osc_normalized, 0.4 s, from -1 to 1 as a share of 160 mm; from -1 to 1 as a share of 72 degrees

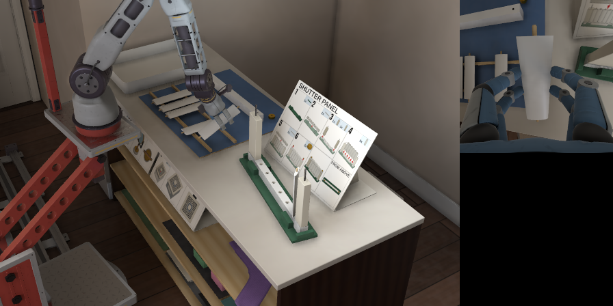R 627 -211 141, 47 12 -87, -9 -98 -19, 45, tips 19 -31 146, 18 30 147, -18 30 147, -18 -31 146. Base. Camera -586 -1760 1404, 51 63 -58, 78 -63 0

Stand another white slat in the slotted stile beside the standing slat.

[-0.122, -0.263, 0.086, -0.042, -0.184, -0.025, 0.53, 0.000, 0.000, 0.000, 0.000, 0.000, 0.000, 0.000, 0.000, 0.000, 0.000, 0.000, 0.000, 0.000, 0.000, 0.000]
